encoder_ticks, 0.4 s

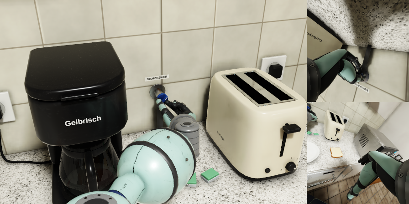R joints 134 12 -90 116 -84 88 -77, 380 55 1165, 0 0 -100, 100 0 0, 96, tips 15 -12 123, 21 106 124, 4 106 125, -13 107 122. L joints 76 55 -83 58 3 -34 -43, 751 648 1016, 50 83 23, -72 26 64, 3, tips 16 -27 126, 23 -43 117, 5 -45 115, -9 -31 78. Torso joints 367. Camera 73 291 1445, 76 44 -48, 49 -87 -2
3574,2189,1019,3363,1093,3052,1173,96,15,-12,123,21,106,124,4,106,125,-13,107,122,2911,2670,1103,2707,2082,1663,1562,3,16,-27,126,23,-43,117,5,-45,115,-9,-31,78,367

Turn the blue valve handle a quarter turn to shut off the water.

3575,2189,1020,3363,1094,3053,1172,96,15,-12,123,21,106,124,4,106,125,-13,107,122,2852,2674,1206,2718,1959,1700,1836,0,19,-42,122,21,-44,118,5,-43,117,-9,-31,78,366
